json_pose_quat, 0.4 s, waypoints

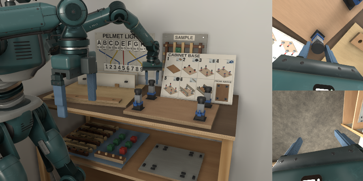R 502 -264 273, 0 0 -100, 0 100 0, 110. L 422 561 119, -1 0 -100, -92 -40 1, 48. Base. Camera 827 -706 462, -35 89 -29, 93 37 0
{"right": {"position": [0.502, -0.264, 0.273], "rotation": [0.000, 0.000, -1.000, 0.000], "gripper": 0.110}, "left": {"position": [0.422, 0.561, 0.119], "rotation": [0.003, 0.838, -0.546, -0.002], "gripper": 0.048}, "base": [0.000, 0.000, 0.000]}

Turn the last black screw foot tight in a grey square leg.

{"left": {"position": [0.423, 0.560, 0.120], "rotation": [0.001, 0.992, -0.127, -0.002], "gripper": 0.047}}
